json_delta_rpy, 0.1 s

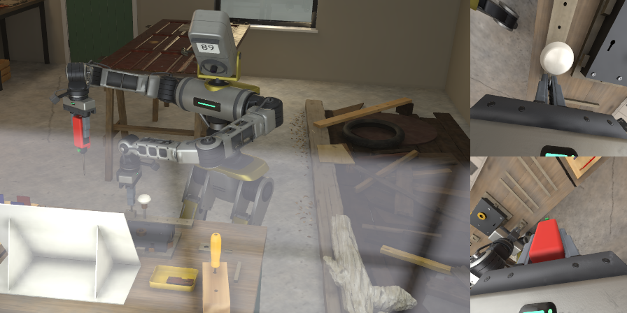R 449 -280 305, 0 0 -100, -5 -100 0, 42. L 404 -106 78, 0 0 -100, 91 42 0, 5. Base. Camera 1733 1149 1027, -78 -49 -39, -55 84 3

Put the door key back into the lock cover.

{"right": {"grip": 0.29}, "left": {"position": {"x": 4.2, "y": 3.6, "z": 12.4}, "grip": 0.00}}
